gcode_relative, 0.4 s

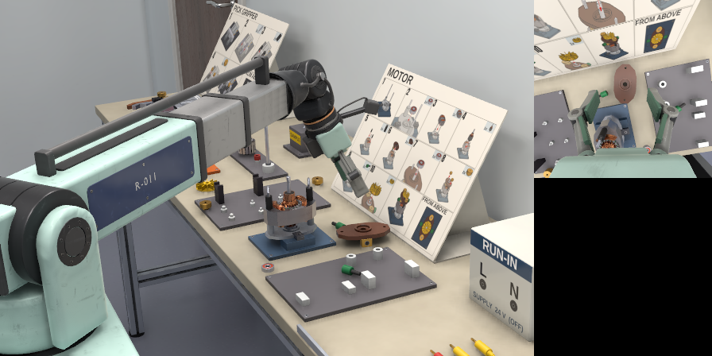R 699 393 114, 41 -6 -91, -18 -98 -2, 76. Base. Camera -27 -997 729, 34 87 -36, 92 -39 -6

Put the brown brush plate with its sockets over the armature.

G91 G1 X5.4 Y-1.8 Z-38.0 A0.1 B3.6 C-2.2 S75.8
